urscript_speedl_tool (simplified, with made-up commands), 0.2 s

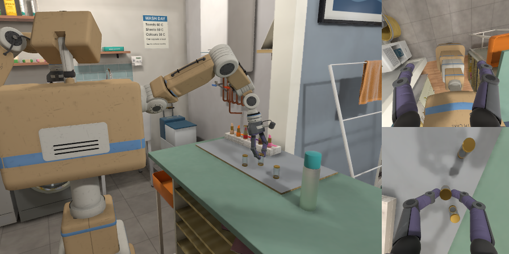R 290 433 1057, 18 97 -19, -71 0 -71, 19, tips 0 -18 146, 0 18 146. L -610 216 1228, 0 100 0, 93 0 36, 126, tips 0 75 146, 0 -74 147. Base. Camera 501, -1 27 96, 100 2 0

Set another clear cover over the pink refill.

right: speedl(in_tool([-0.015, -0.139, -0.124, 0.00, 0.00, 0.00]), a=5)
right: rq_move(246)
right: set_thumb([0.000, 0.000, 0.000])
right: set_index([0.000, 0.000, 0.000])
left: speedl(in_tool([0.000, 0.000, 0.000, 0.00, 0.00, 0.00]), a=5)
left: rq_move(0)
left: set_thumb([0.000, 0.000, 0.000])
left: set_index([0.000, 0.000, 0.000])
set_base([0.000, 0.000, 0.00])
